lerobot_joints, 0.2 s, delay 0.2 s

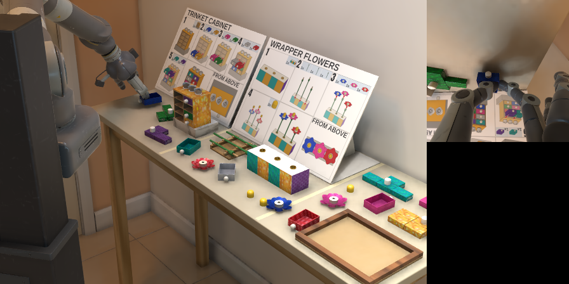R joints -34 75 -39 65 3 38 -37, 833 62 836, 38 -37 -85, 73 68 2, 0, tips 0 -9 175, 30 116 164, 0 9 178, -30 116 164. Torso joints 813. Base. Camera -1094 -684 1680, 86 23 -45, 25 -97 -2
{"j1.pos": -34.2, "j2.pos": 74.5, "j3.pos": -38.9, "j4.pos": 65.1, "j5.pos": 3.3, "j6.pos": 38.4, "j7.pos": -37.0, "grip.pos": 0, "thumb_x.pos": 0.0, "thumb_y.pos": -9.3, "thumb_z.pos": 175.4, "index_x.pos": 30.3, "index_y.pos": 116.1, "index_z.pos": 163.9, "middle_x.pos": 0.0, "middle_y.pos": 9.0, "middle_z.pos": 177.7, "ring_x.pos": -30.3, "ring_y.pos": 115.7, "ring_z.pos": 164.3, "t1.pos": 813.3, "forward.pos": 0.0, "left.pos": 0.0, "turn_left.pos": 0.0}

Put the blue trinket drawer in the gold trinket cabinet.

{"j1.pos": -37.7, "j2.pos": 62.6, "j3.pos": -37.1, "j4.pos": 85.1, "j5.pos": 3.9, "j6.pos": 26.0, "j7.pos": -39.4, "grip.pos": 0, "thumb_x.pos": 0.0, "thumb_y.pos": 0.8, "thumb_z.pos": 171.2, "index_x.pos": 30.3, "index_y.pos": 103.2, "index_z.pos": 172.6, "middle_x.pos": 0.0, "middle_y.pos": -7.7, "middle_z.pos": 169.9, "ring_x.pos": -30.3, "ring_y.pos": 102.8, "ring_z.pos": 172.9, "t1.pos": 813.3, "forward.pos": 0.0, "left.pos": 0.0, "turn_left.pos": 0.0}
